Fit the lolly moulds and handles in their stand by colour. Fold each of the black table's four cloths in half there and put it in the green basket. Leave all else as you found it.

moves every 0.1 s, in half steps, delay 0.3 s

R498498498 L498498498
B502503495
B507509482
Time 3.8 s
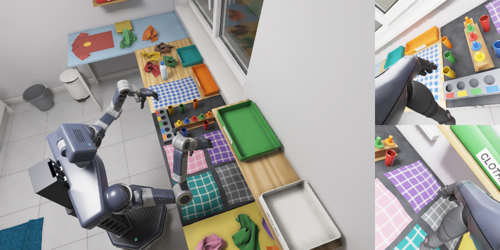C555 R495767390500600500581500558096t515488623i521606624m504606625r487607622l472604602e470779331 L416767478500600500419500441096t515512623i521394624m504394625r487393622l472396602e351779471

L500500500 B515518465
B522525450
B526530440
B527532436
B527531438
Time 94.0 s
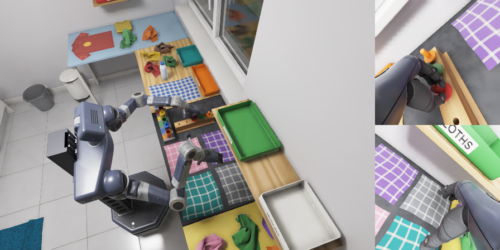C555 R507766372500600500596500529096t515488623i521606624m504606625r487607622l472604602e465779324 L488814479500600500404500471008t515468624i524445625m506443625r490460563l479461557e391781498

L498482498
L498466500e506478506
L498452500r499499499l500499499e508470508
L498442498e512468505
L498430496e516464503
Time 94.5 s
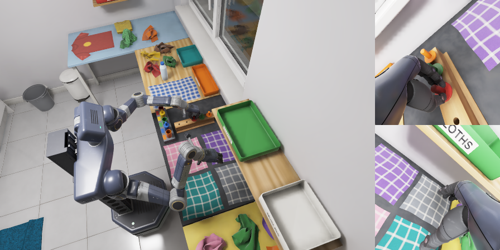C555 R507766372500600500596500529096t515488623i521606624m504606625r487607622l472604602e465779324 L488812479500600500404500471009t515468624i524445626m507443625r491460559l479460554e391780499

L494424500r500498499l500499499e512460505
L474430509e496464510
L451440518
L425464528
L408488535t500493498
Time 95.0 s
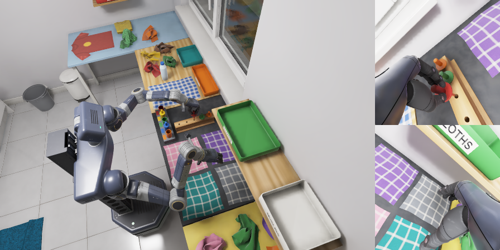C555 R507767372500600500596500529096t515488623i521606624m504606625r487607622l472604602e465779324 L488796479500600500404500471009t515468624i524445626m507443625r490459558l478459553e394771500

L402500537t500491497i499504498m499504498r500499499e409522519
L402502537m499505498l500500499e405522513
L402504537e410526502
L402502537e406526497
L402502537
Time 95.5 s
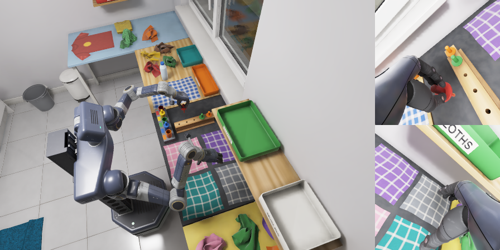C555 R507766372500600500596500529096t515488623i521606624m504606625r487607622l472604602e465779324 L468788487501600501404501471008t515468624i524445625m507443625r490458557l478459552e377771506

L404502537
L406502535
L411502532
L431500525e443512477
L455500516
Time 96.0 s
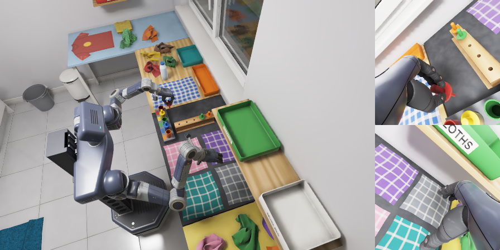C555 R507766372500600500596500529096t515488623i521606624m504606625r487607622l472604602e465779324 L441789497501600501404501471008t515467624i524445625m506443625r490457556l478459551e351779504

L478500507
hold
L498498498
hold
L498500498
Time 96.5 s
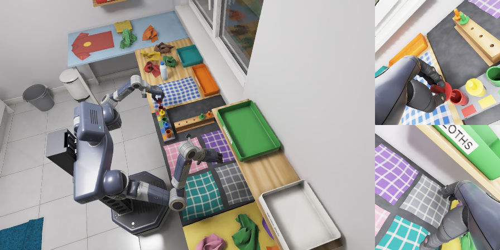C555 R507766372500600500596500529096t515488623i521606624m504606625r487607622l472604602e465779324 L426789504500600500404500471008t515467624i524445625m506443625r490457556l478459551e337783498

L500514498502500500500
L500532498506500500500
L498542498
L498546498504500500500
L498544500e489526479
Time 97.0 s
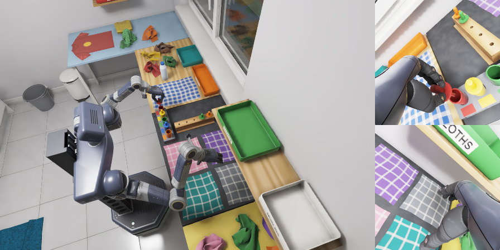C555 R507766372500600500596500529096t515488623i521606624m504606625r487607622l472604602e465779324 L426793504500600502404501471008t515467624i524445625m506443625r490457556l478459551e336785496

L498538498
L498526498
L500516498
L500512498
L498510498
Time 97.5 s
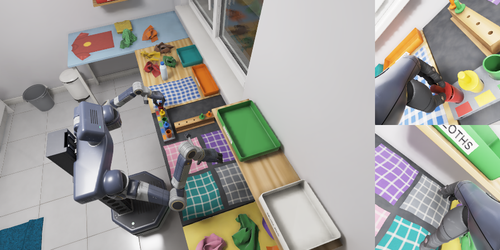C555 R507766372500600500596500529096t515488623i521606624m504606625r487607622l472604602e465779324 L425804504500600504404501471008t515467624i524445625m506443625r490457556l478459551e334792492

L498508498
L498508498
L498506498
hold
hold
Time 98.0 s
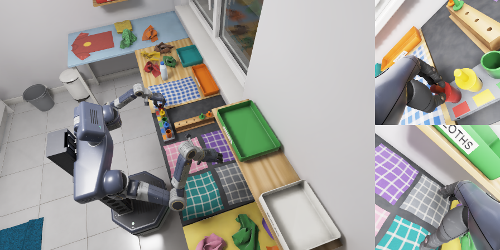C555 R507766372500600500596500529096t515488623i521606624m504606625r487607622l472604602e465779324 L426807504500600504404501471008t515467624i524445625m506443625r490457556l478459551e333794490

Lt500494498i500502499m500504498
Lt500498500i500501500m500501500
Lt500501500i500499500m500499500
Lt500502500i500498500m500498500
Lt500504500i500496500m500497500
Lt500505500i500495500m500496500
Lt500514501i501483501m500486500r500502503l500500503
Lt501516501i501481500r500501503l500501503
Lt501516501i500481500m500487500r500502507l501502506
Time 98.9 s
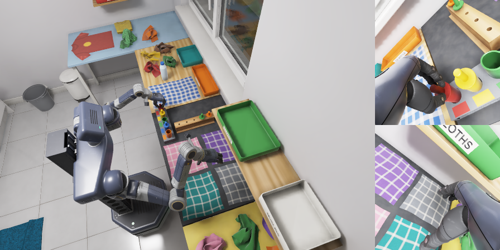C555 R507767372500600500596500529096t515488623i521606624m504606625r487607622l472604602e465779324 L426807504500600504404501471011t515469623i524444625m506441625r490457556l478459551e333795489

Lt500504500i499489500
Lt500496500i499501500r500500504l500500503
Lt500493501i500505501m501497501r500500502l500500502
Lt500495500m500502500r500500502l500500502
Li500503500m500503500
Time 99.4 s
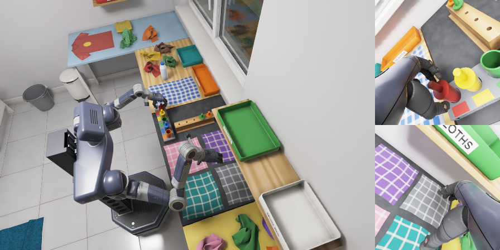C555 R507766372500600500596500529096t515488623i521606624m504606625r487607622l472604602e465779324 L426807504500600504404501471045t515485624i524422625m506427625r490459563l479461557e333795489

Lr500501501
Li500501500m500502500
L500494498
L500476498
L500456498
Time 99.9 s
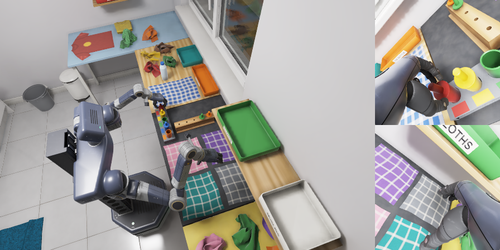C555 R507766372500600500596500529096t515488623i521606624m504606625r487607622l472604602e465779324 L426808504500600504404501471036t515478624i524428625m506427625r490459566l478461559e333795489

L502438498e514456535
L514434495e524448541
L545456486e550458542
L577480476e574468540
L593496471498500500500e586474536
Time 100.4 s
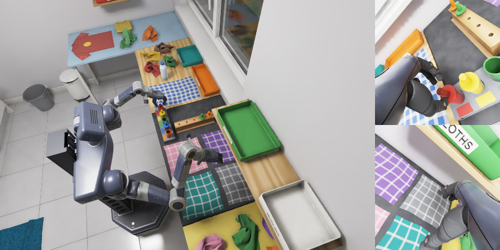C555 R507766372500600500596500529096t515488623i521606624m504606625r487607622l472604602e465779324 L426799504500600504404501471035t515478624i524428625m506428625r490460566l478461559e335789494

L597502471e589478528
L597504473e591480520
L595502473500500498500e589480512
L595502471
L597504471498500498500
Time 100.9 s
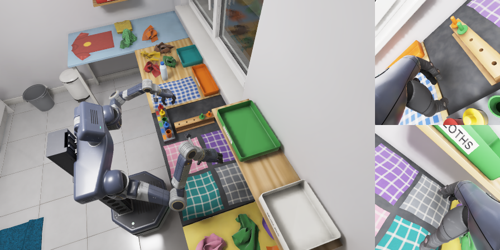C555 R507767372500600500596500529096t515488623i521606624m504606625r487607622l472604602e465779324 L446794498500600503404500471035t515478624i524428625m506428625r490460566l478461559e354780504

L597504471
L595504473
L595504473e587476480
L595504473500498498500e587476474
L591506473e581484468
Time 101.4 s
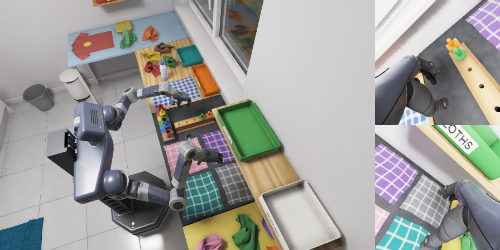C555 R507766372500600500596500529096t515488623i521606624m504606625r487607622l472604602e465779324 L473795491500600501404500471035t515478624i524428625m506428625r490460566l478461559e379775504

L581516476498500498500e570490466
L553534485
L524550493
L506554500
L500550500
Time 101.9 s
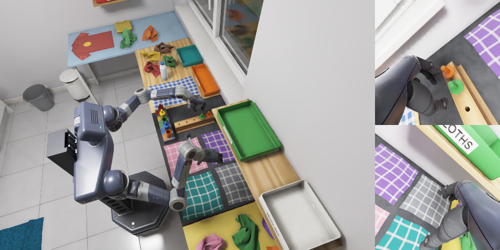C555 R507767372500600500596500529096t515488623i521606624m504606625r487607622l472604602e465779324 L499797484500600500404499470035t515478624i524428625m506428625r490460566l478461559e401770497

L496546500
L496536500
L498518500
hold
hold
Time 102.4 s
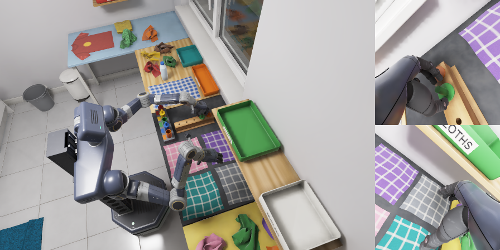C555 R507766372500600500596500529096t515488623i521606624m504606625r487607622l472604602e465779324 L502811483500600500404500471035t515478624i524428625m506428625r490460566l478461559e402777494

Li500501500m500501500
Lt500496500i500505500m500505500
Li500505500
Lt500496500i500505500m500505500
Lt500497500i500505500m500505500
L498500498t500497500i500505500m500505500
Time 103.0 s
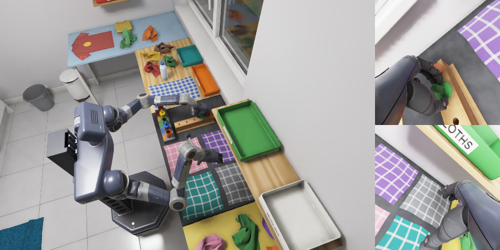C555 R507766372500600500596500529096t515488623i521606624m504606625r487607622l472604602e465779324 L502814483500600500404500471031t515477624i524431626m506431625r490460566l478461559e402779494

Lt500497500i500506500m500505500
Lt500496500i500506500m500505500
Lt500496500i500506500m500505500
Lt500496500i500506500m500505500
Lt500496500i500506500m500505500
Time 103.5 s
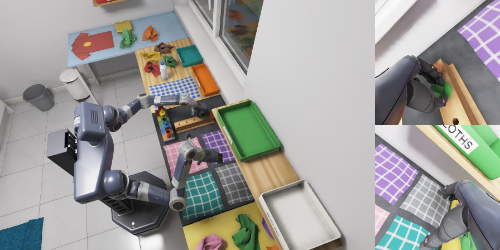C555 R507766372500600500596500529096t515488623i521606624m504606625r487607622l472604602e465779324 L502814483500600500404500470018t515472624i524439626m506438625r490460566l478461559e402779494

Lt499498500i500506500m500503500
Lt500497499i499502499m500501499
Lt500492498i499503498m500503498r500499498l501500498
Lt501490497r500500497
L498498500t501493498i499502499l501500497
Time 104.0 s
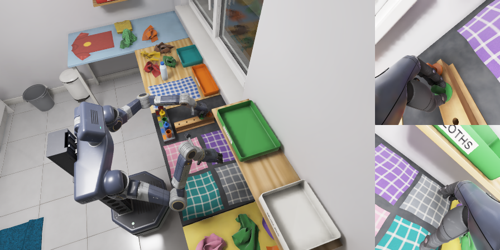C555 R507766372500600500596500529096t515488623i521606624m504606625r487607622l472604602e465779324 L502814483500600500404500471009t515469625i524446626m506443626r490460566l478461559e402779494

Lt501493498i499504499m500504498r500500497
Lm500505498r500500497l500500498
Ll500500498
Lr500500497l500500498
L498488498
